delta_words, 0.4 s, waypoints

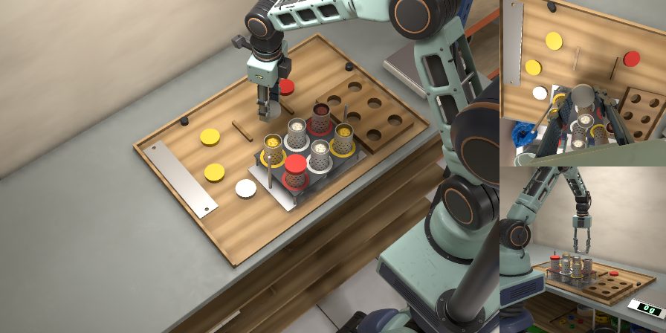R -8 1132 941, 1 100 0, 40 -1 92, 49. Base. Camera 1286, -4 83 56, 100 5 0

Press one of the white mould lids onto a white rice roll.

R right 60 up 20 near 60 tipnear 1 cw 14 close 11 B500500501
